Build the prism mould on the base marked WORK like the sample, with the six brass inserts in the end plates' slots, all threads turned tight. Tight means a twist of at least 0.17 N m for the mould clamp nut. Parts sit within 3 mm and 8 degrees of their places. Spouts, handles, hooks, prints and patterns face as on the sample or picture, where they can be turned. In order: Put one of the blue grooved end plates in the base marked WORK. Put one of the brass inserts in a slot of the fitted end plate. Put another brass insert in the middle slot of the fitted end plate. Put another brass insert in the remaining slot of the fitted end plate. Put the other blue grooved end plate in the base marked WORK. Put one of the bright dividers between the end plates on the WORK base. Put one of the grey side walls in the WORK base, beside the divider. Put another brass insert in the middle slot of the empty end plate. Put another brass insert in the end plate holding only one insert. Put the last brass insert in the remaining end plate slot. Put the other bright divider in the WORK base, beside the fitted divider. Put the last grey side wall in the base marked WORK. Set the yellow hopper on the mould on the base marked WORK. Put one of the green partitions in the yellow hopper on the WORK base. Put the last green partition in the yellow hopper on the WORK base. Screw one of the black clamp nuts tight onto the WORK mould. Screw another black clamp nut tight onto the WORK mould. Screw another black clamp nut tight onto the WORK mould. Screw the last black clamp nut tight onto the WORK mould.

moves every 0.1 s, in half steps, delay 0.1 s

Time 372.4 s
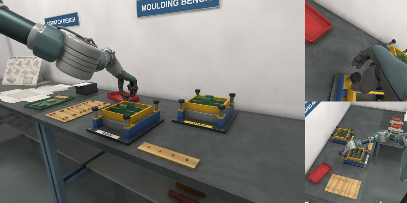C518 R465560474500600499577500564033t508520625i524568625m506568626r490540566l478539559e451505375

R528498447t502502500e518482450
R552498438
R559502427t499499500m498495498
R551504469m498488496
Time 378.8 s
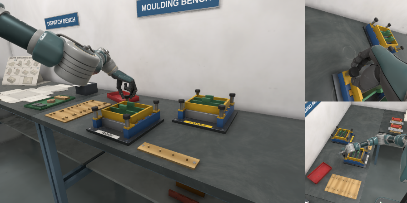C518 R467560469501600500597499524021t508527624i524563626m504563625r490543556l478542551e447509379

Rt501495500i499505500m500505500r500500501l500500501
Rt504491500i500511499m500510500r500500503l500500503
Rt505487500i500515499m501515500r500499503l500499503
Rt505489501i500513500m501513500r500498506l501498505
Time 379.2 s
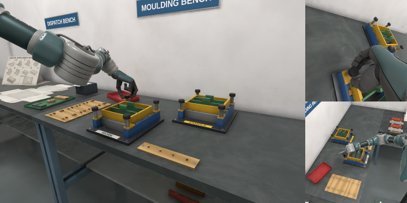C518 R467560469501600499597499524031t509523624i523569626m505569625r490543557l478542552e447509379

Ri500507500r500499504l500499503
Rt502497500m501503500r500500504
Rr500500502l500500502
Rr500500502
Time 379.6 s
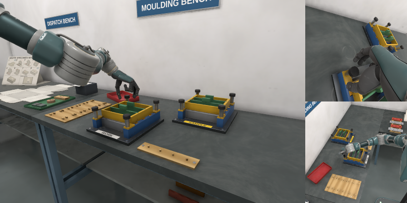C518 R467560469501600500597499524055t515512624i523582625m506582625r490541564l478540558e447509379

Rr500500502
Rl501500501
R497496499r500499501
Rr500499501
R497494499l500499501
R497480499
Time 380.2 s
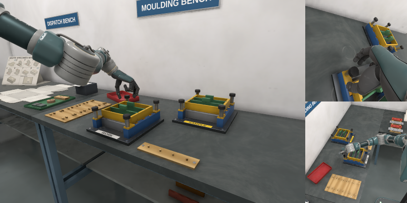C518 R467560469501600500597499524055t515512624i523582625m506582625r490540566l479540559e447509379

R497462499
R490444488
R479434473500498500500
R467434454
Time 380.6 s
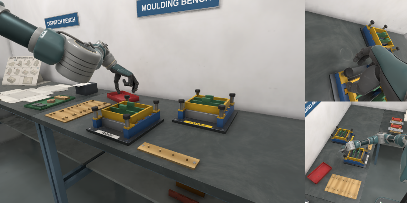C518 R466551467501600500597499524055t515512624i523582625m506582625r490540566l478539559e449508379

R459440442500498500500
R461456449e515484462
R472472465
R484488482
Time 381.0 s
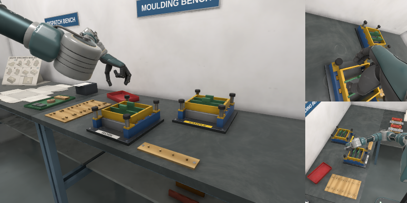C518 R459540456501600500597499525055t515512624i523582625m506582625r490540566l478539559e453504370

hold
hold
hold
hold
hold
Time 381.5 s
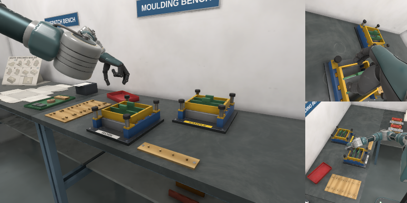C518 R458539456501600500597499525055t515512624i523582625m506582625r490540566l478539559e453504369

R496498501
hold
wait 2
R497478499
R496454499
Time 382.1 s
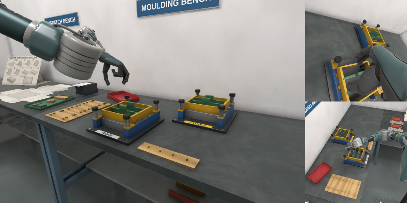C518 R458539456501600500597499525055t515512624i523582625m506582625r490540566l478539559e453504370

R496426499
R496412499
R498416501
R496432499
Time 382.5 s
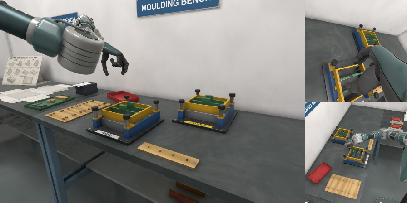C518 R458526456501600500597499525055t515512624i523582625m506582625r490540566l478539559e454500372

R496460499
hold
hold
hold
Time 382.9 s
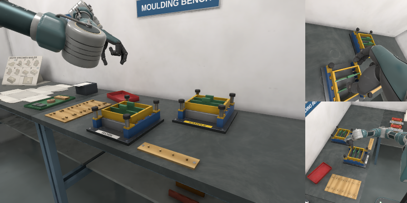C518 R458517456501600500597499525055t515512624i523582625m506582625r490540566l478539559e455497375

hold
hold
hold
hold
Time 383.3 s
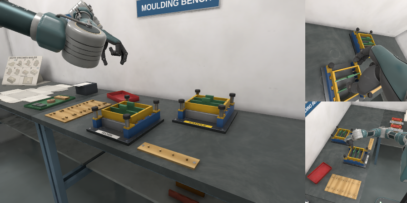C518 R458517456501600500597499525055t515512624i523582625m506582625r490540566l478539559e455497375

hold
hold
hold
hold
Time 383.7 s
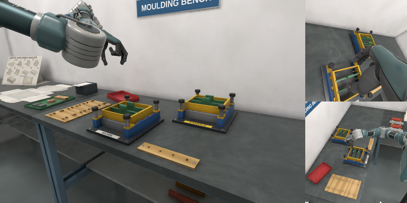C518 R458517456501600500597499525055t515512624i523582625m506582625r490540566l478539559e455497375

done
